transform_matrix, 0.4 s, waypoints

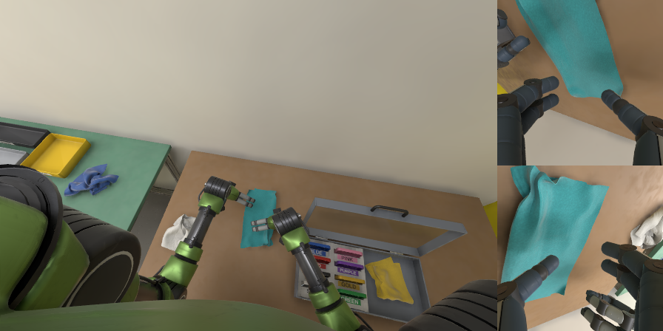R 347 9 927, 3 57 -82, -51 72 48, 50, tips 0 -34 145, 12 33 147, -12 33 147. L 438 90 935, 14 -61 -78, 46 74 -49, 50, tips 0 34 145, 12 -33 147, -12 -33 147. Base. Camera 99 13 1775, 52 10 -85, 19 -98 0
right matrix: -0.862 -0.506 0.026 0.347 -0.403 0.716 0.571 0.009 -0.308 0.481 -0.821 0.927; gripper: 0.050; thumb: 0.000 -0.034 0.145; index: 0.012 0.033 0.147; middle: -0.012 0.033 0.147
left matrix: -0.876 0.462 0.139 0.438 0.292 0.736 -0.610 0.090 -0.384 -0.494 -0.780 0.935; gripper: 0.050; thumb: 0.000 0.034 0.145; index: 0.012 -0.033 0.147; middle: -0.012 -0.033 0.147
base: 0.000 0.000 0.000

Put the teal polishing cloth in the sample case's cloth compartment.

right matrix: -0.594 -0.801 -0.074 0.365 -0.733 0.502 0.459 0.008 -0.331 0.327 -0.885 0.928; thumb: 0.000 -0.035 0.145
left matrix: -0.656 0.754 0.024 0.427 0.641 0.574 -0.510 0.080 -0.398 -0.320 -0.860 0.932; thumb: 0.000 0.035 0.146
